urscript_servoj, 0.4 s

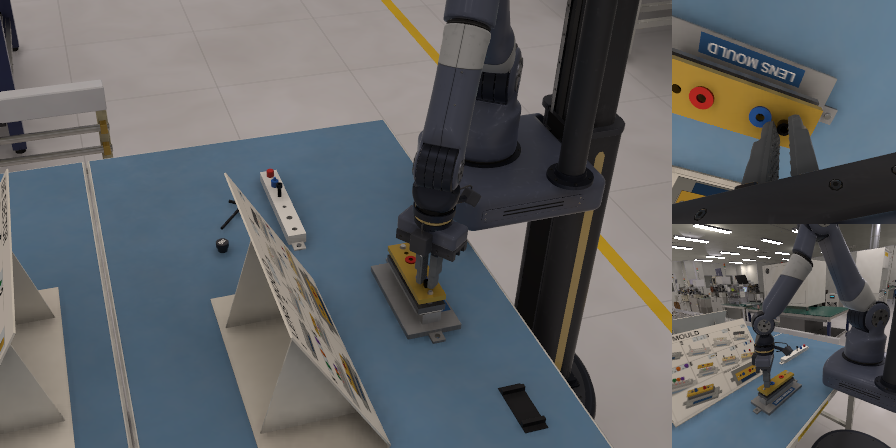R joints -54 40 102 -1 37 17, 297 322 887, 2 1 -100, -60 80 0, 12. Torso joints 543. Base. Camera 830 1494 1910, -24 -78 -58, -96 29 1
servoj([-0.9397, 0.7048, 1.7764, -0.0137, 0.6454, 0.3052])
rq_move(227)
set_torso([0.543])
set_base([0.000, 0.000, 0.0000])

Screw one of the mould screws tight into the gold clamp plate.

servoj([-0.9395, 0.7056, 1.7829, -0.0140, 0.6407, 1.1952])
rq_move(255)
set_base([0.000, 0.000, -0.0005])
